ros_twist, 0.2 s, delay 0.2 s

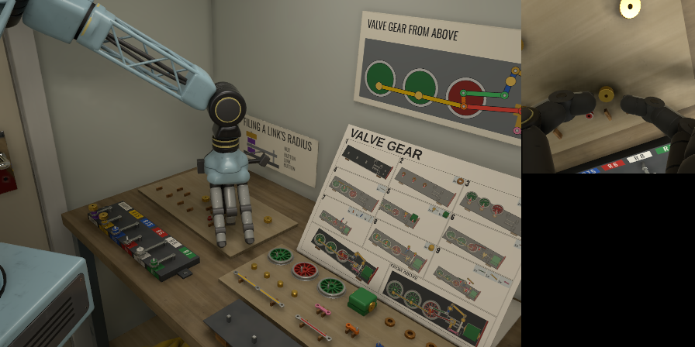R 700 -110 31, 0 0 -100, -89 -46 0, 27, tips 0 -26 158, 30 125 157, 0 24 160, -30 122 160. Base. Camera -212 -430 612, 87 23 -44, 26 -97 1

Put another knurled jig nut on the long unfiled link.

twist: {linear: {x: 0.000, y: 0.001, z: -0.032}, angular: {x: 0.00, y: 0.00, z: 0.00}}
gripper: {position: 0.027}
thumb: {thumb_x: 0.000, thumb_y: 0.000, thumb_z: 0.000}
index: {index_x: 0.000, index_y: 0.000, index_z: 0.000}
middle: {middle_x: 0.000, middle_y: 0.000, middle_z: 0.000}
ring: {ring_x: 0.000, ring_y: 0.000, ring_z: 0.000}
cmd_vel: {linear: {x: 0.000, y: 0.000}, angular: {z: 0.00}}
